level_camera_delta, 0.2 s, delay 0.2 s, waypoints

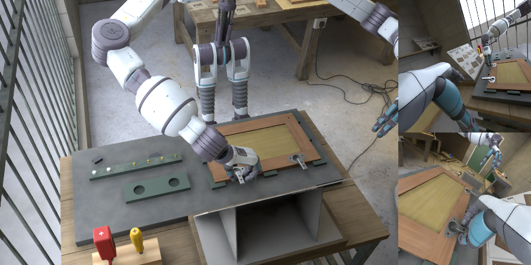R 139 1005 760, 1 100 2, 97 -2 24, 24, tips 21 36 153, 30 82 154, 6 80 154. L 626 887 892, -42 91 -7, 59 33 74, 119, tips 21 14 152, 30 -130 154, 6 -130 154. Base. Camera 1078, 0 72 69, 100 0 0

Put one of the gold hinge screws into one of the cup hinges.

R500497500500500500504t500498500i500501501m500503500 L499500500t500500500i500500500 B500500500
